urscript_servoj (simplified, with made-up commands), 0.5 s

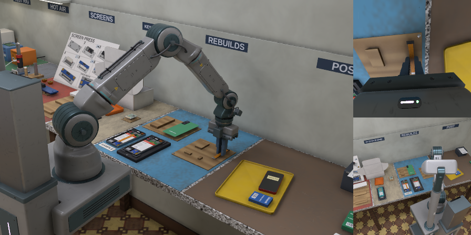R joints 25 48 -4 91 4 42 -22, 562 -261 23, 0 0 -100, -15 -99 0, 11. Torso joints 506. Base. Camera -716 -830 771, 78 48 -40, 53 -85 3
servoj([0.4316, 0.8338, -0.0685, 1.5864, 0.0705, 0.7247, -0.3834])
rq_move(229)
set_torso([0.506])
set_base([0.000, 0.000, 0.0000])

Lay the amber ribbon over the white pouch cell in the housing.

servoj([0.4078, 0.7495, -0.0728, 1.6452, 0.0667, 0.7502, -0.3629])
rq_move(234)
set_base([0.000, 0.000, 0.0001])
